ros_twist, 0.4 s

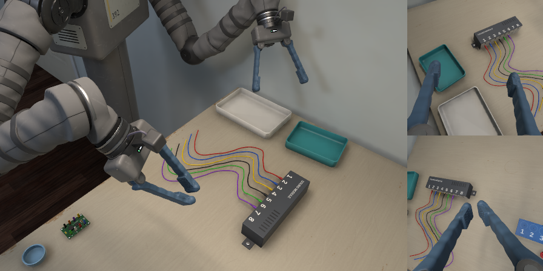R 479 -478 225, 63 16 -76, 3 -98 -18, 10. L 584 -39 210, 38 -56 -73, -85 -52 -5, 124. Camera 625 -815 718, -23 69 -69, 95 32 0

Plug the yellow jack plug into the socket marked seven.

right_twist: {linear: {x: 0.124, y: 0.159, z: -0.079}, angular: {x: 0.05, y: 0.29, z: -0.49}}
right_gripper: {position: 0.010}
left_twist: {linear: {x: 0.000, y: 0.000, z: 0.000}, angular: {x: 0.00, y: 0.00, z: 0.00}}
left_gripper: {position: 0.124}
